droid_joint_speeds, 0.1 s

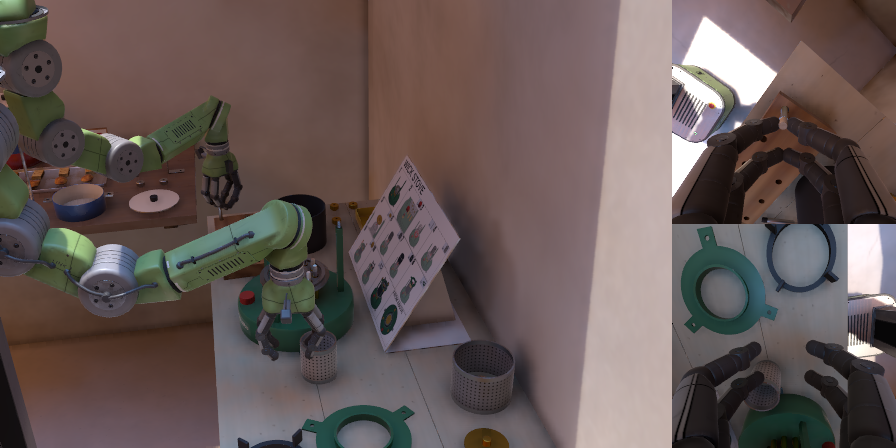R joints 3 8 35 69 121 146 -55, 542 -222 159, 0 -1 -100, -99 13 0, 46, tips 18 -31 147, 18 31 147, -18 31 146, -18 -31 146. L joints 42 9 35 54 138 122 -47, 439 517 92, 0 0 -100, 80 59 0, 5, tips 18 9 146, 18 -11 146, -18 -6 144, -18 6 144. Torso joints 809. Base. Camera 458 -1354 1034, 13 87 -48, 99 -16 -2

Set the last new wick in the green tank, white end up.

[0.00, 0.00, 0.00, 0.00, 0.00, 0.00, 0.00, 0.63, 0.000, 0.000, 0.000, 0.000, 0.000, 0.000, 0.000, 0.000, 0.000, 0.000, 0.000, 0.000, -0.11, -0.19, 0.44, 0.11, -0.37, 0.61, -0.18, 1.00, 0.000, 0.000, 0.000, 0.000, 0.000, 0.000, 0.000, 0.000, 0.000, 0.000, 0.000, 0.000, 0.000, 0.000, 0.000, 0.00]
